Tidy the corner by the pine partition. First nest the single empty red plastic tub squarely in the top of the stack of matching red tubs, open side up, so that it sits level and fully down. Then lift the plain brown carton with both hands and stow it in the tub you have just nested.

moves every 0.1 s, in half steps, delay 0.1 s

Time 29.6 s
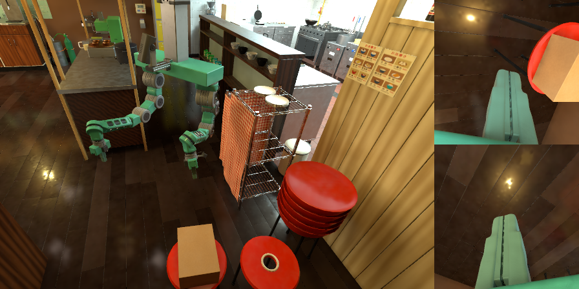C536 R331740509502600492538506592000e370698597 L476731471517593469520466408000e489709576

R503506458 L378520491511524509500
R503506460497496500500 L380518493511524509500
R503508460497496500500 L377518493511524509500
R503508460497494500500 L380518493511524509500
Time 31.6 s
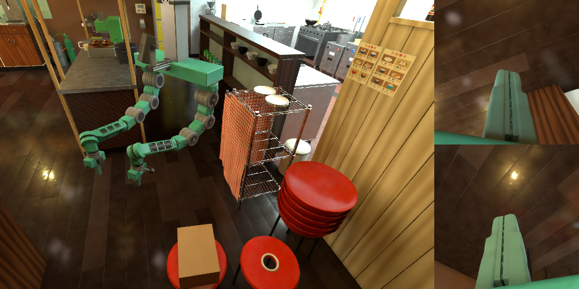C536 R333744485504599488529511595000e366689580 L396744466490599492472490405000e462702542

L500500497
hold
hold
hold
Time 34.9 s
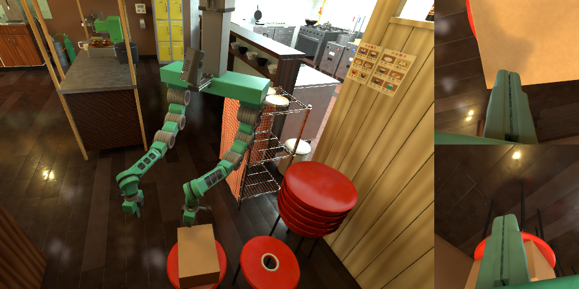C536 R414743409506599489512511599000e430688512 L480743401492599490488489401000e530702488

B523507573
B522507571
B520506562
B517505553
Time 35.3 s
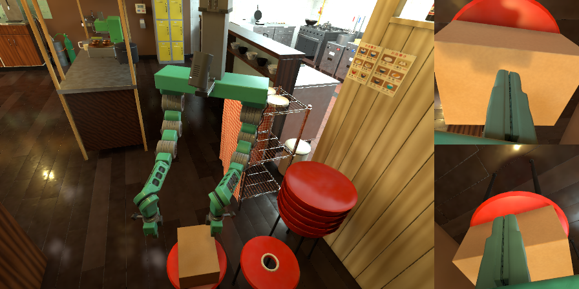C536 R444743385508599490491511599000e438688489 L510743391494599489509490401000e541702486

B512503538
B507502522
hold
hold
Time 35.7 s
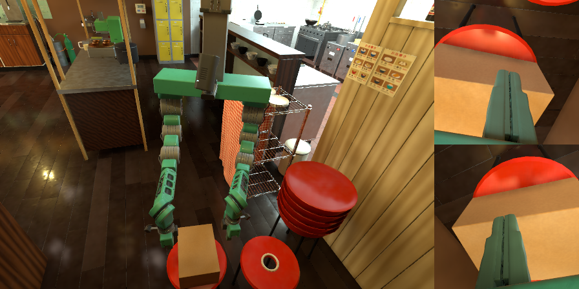C536 R459743376509599491482511598000e444688476 L524743388495599488519490402000e547702486

hold
hold
hold
R501528499 L494528497
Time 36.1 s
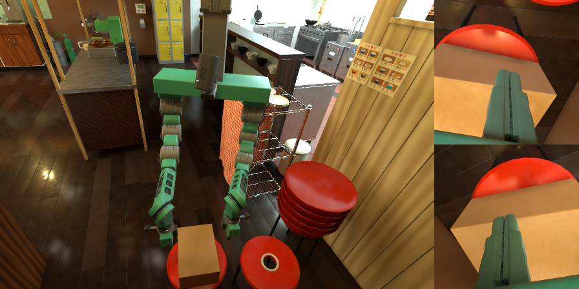C536 R459744376509599491482511598000e444688476 L524744389495599489519490402000e547702486

R503558500 L486558497
R501580504 L479578499
R503576503 L480576497
R503570500 L482572496
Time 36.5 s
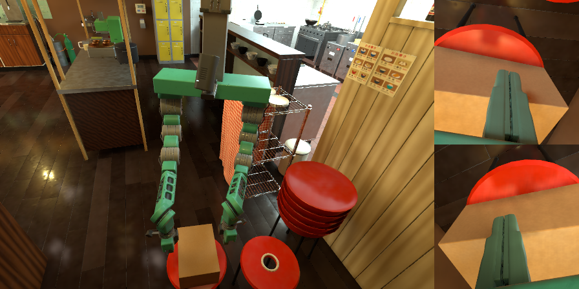C536 R459755377509599491482510598000e445691476 L521755388495599489519490402000e547704486

R504562499 L483564494
R504556499 L484556496500502500500
R504550501500502500500 L484548496
R513534501 L480534494
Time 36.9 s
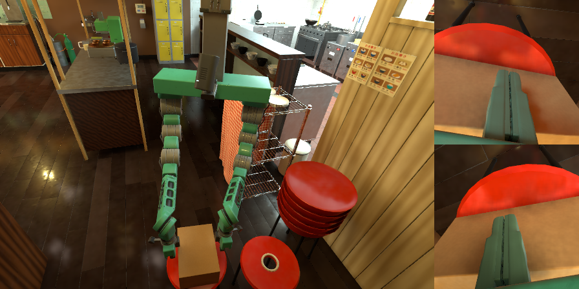C536 R460768377509599491482510598000e445693476 L518768387495599489518490402000e545706485

R523522503 L475520494497500500500
R525508503 L475508494
R521504504 L479504499
R511500503 L487498499
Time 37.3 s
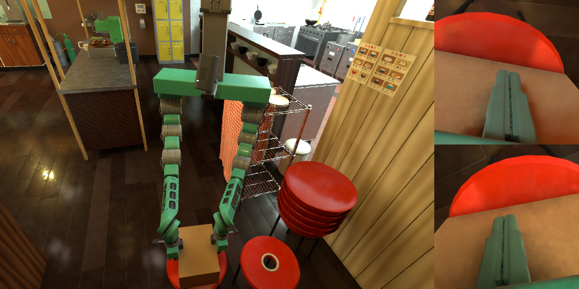C536 R464772377509599491483510598000e446693475 L513772386495599488518489402000e544706484

hold
R508500503
hold
hold
R508486503 L493484499
